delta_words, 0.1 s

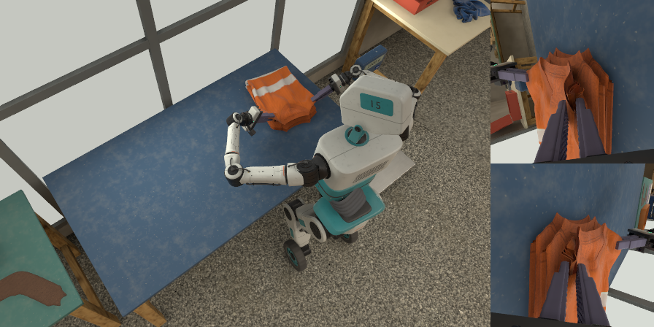R 416 1608 1307, -79 50 -35, -47 -87 -17, 12. L 179 1607 1188, 74 50 46, -40 87 -29, 12. Base. Camera 1684, 2 87 49, 100 -3 0

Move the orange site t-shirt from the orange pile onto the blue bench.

R right 2 down 3 away 1 tipaway 0 close 6 L left 1 down 3 tipaway 0 close 6
